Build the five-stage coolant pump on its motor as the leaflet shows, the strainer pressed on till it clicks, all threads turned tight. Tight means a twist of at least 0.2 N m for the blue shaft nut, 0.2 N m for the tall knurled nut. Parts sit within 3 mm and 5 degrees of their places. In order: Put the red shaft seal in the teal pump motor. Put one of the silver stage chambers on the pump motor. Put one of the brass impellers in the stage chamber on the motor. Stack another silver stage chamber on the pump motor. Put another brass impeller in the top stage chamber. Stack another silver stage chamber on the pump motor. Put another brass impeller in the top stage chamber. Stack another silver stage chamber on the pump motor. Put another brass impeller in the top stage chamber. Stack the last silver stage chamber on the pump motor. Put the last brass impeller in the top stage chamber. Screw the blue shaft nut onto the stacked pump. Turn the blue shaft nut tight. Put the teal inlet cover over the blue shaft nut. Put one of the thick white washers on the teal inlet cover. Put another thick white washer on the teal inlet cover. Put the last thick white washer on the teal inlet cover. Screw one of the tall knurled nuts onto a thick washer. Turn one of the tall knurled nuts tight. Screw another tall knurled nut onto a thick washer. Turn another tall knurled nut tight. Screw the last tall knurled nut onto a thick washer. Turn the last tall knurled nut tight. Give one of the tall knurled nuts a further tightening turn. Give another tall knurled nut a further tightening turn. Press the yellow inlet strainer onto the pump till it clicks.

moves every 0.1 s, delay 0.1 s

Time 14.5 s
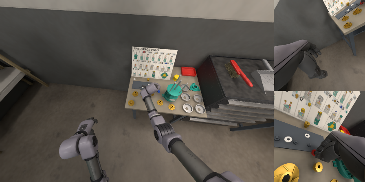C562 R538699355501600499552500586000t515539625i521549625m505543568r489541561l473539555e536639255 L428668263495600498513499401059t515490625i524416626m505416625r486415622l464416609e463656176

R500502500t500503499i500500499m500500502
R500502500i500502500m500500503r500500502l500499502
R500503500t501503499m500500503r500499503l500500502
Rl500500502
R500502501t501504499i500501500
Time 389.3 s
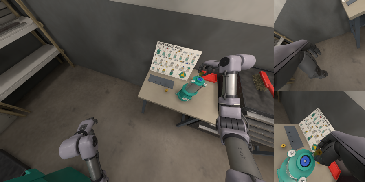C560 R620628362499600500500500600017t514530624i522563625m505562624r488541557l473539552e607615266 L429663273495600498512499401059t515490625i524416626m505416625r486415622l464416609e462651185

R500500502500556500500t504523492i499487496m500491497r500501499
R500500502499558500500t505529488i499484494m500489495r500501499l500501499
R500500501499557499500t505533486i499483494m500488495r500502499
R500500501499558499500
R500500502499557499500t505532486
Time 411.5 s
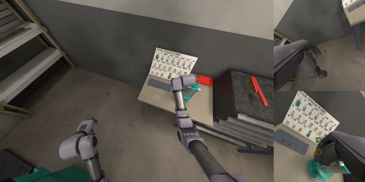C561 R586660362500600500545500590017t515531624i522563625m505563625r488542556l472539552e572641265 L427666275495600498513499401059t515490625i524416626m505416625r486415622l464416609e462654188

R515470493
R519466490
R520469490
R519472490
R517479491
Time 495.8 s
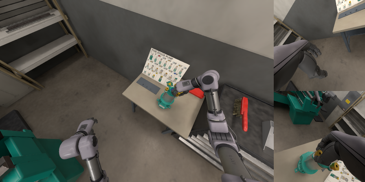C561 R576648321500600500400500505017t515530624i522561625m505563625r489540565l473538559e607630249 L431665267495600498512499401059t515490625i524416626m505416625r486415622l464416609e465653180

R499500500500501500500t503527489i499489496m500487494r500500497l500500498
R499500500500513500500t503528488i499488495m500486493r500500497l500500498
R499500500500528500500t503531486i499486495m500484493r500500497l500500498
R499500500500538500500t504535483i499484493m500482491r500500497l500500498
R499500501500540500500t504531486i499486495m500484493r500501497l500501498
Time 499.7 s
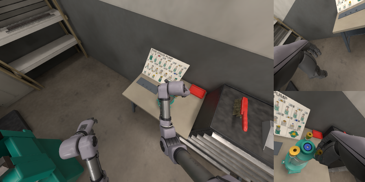C561 R575648323500600501590499543016t514533624i522561625m505565625r488543556l472540550e548646245 L431665267495600498512499401059t515490625i524416626m505416625r486415622l464416609e465653179

R502501496499464500500m500500499
R502501496499464499500t499500500m500500499
R501500498500474499500t499500499i500499499m500501500
R500500500500480500500t499497499i500500499m500504500
R500500499500481500500t500494500i500502500r500498504l500499503
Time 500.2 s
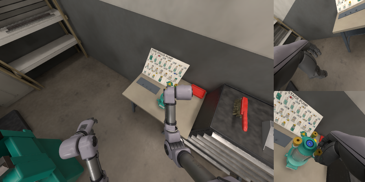C561 R575648322500600500562500579021t514530623i522567625m505567625r488543556l472540550e557650238 L431665267495600498512499401059t515490625i524416626m505416625r486415622l464416609e465653180

R501500500500482500500i500503500r500499505l501497505
R500500500500479500500t501497501r500499505l501498506
R500500500500468500500m500499501r500499505l500499505
R501500500500456500500i500499500r500499505l500500504
R501500499500449501500m500499500r500499504
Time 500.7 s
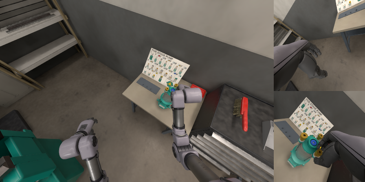C561 R575648322501600500519500598029t515525624i522568625m505570625r489541563l473538557e577650234 L431665267495600498512499401059t515490625i524416626m505416625r486415622l464416609e465653180

R500500499500448501500i500501501
R500500499500447501500
R500500499499448501500
R501499500499448501500
R501499501500448502500
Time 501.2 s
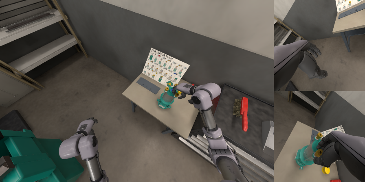C561 R575648321502600499431502572029t515525624i522569626m505569625r489540566l473538559e612633236 L431665267495600498512499401059t515490625i524416626m505416625r486415622l464416609e465653180

R501499501500448502500
R501499501500450501500t500501500i500497499m500499500
R499499501500468501500t500504500i499494500m500496500
Rt500504500
Rt500504500i500496500m500496500
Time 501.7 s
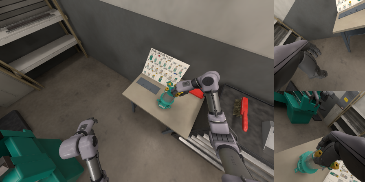C561 R575648321500600501400500506026t515526624i522566625m505567625r489540566l473538559e608630249 L431665267494600498512499401059t515490625i524416626m505416625r486415622l464416609e465653180

Rt500499500i500496500m500496500
R500500501500500500500t500501500i500499500m500499500
Rt501516495i499493497m500494497r500500499l500500499
Rt503532488i499486494m500488494r500500497l500500497
R500500500500503500500t504534485i499484493m500485493
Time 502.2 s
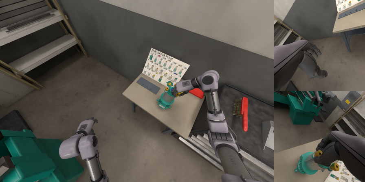C561 R576648321500600500400500504017t515530624i522560625m505563625r489540565l473538558e607630249 L431665267495600498512499401059t515490625i524416626m505416625r486415622l464416609e465653180

R500500501500516500500t503533486i499483494m500484493r500500497l500500498
R499500501500531500500t504536483i499482493m500482492r500500497l500500498
R500499501500539500500t505536482i498482492m500481491l500500498
R500500502500540500500i499483493r500500497l500500498
R500500502501541500500t508534484i499484493m500482491l500501498
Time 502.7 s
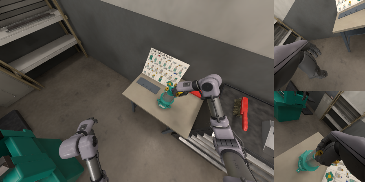C561 R575648321500600499411500546014t512532623i521558624m505564625r489540561l473538554e613631238 L431665267495600498512499401059t515490625i524416626m505416625r486415622l464416609e465653180

R501499502501541500500t508532485i499486494m500482492r500501497l500501498
R502500502500540500500t508530487i499487495m500483492l500501498
R502500502500541499500t509528488i499488495m500484492r500501498
R503500502500542499500t509527489m500484493r500501499l500501499
R501500500500486500500t509526490i499489496r500501499
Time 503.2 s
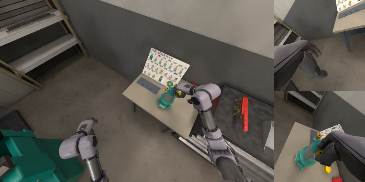C561 R574648321499600500464500593014t512532623i521558624m505565625r488541557l473539552e598644232 L431665267494600498512499401059t515490625i524416626m505416625r486415622l464416609e465653180

Rr500501499l500501499
Rt507527489i499493498r500501499
R501500500t501527489i499485495m500484494
hold
Rt501516495i499493497m500491497
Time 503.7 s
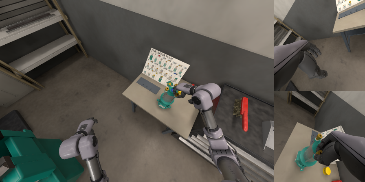C561 R574648321499600500446499584013t516533623i521557625m505564625r488543556l472540551e608638232 L431665267495600498512499401059t515490625i524416626m505416625r486415622l464416609e465653180

Rt501502499i500500499m500499499
Rt501500500i500501500m500500499
Rt501500500i500501500m500501500
Rt500500499
Rt500499500i500501500m500501500
Rt500496500i500504500m500504500
Rt499491500i501511500m500508499r500498505l500499504
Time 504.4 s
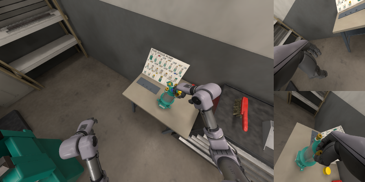C561 R574648321499600500446499584018t517531624i522561625m505566625r488543556l472540551e608638232 L431665267495600498512499401059t515490625i524416626m505416625r486415622l464416609e465653180

Rt499493501i501512500m500506500r500497506
Ri501507500m500504500r500498508l500499504
Rt499499500i500501500l500499504
Rt499500500m500502501r500500504l500499504
R501499500500495500500m500502501l500499503
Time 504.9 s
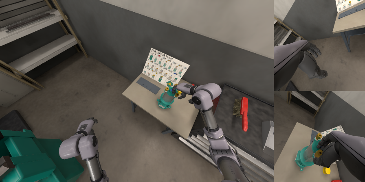C561 R575648321499600500446500584034t516523624i523572625m505572625r489540564l473538557e608637232 L431665267495600498512499401059t515490625i524416626m505416625r486415622l464416609e465653180

R503498501500484500500
R504498502500481499500m500502501l500500501
R503499502500488500500
R500500500500496500500m500499500
Rm500497499
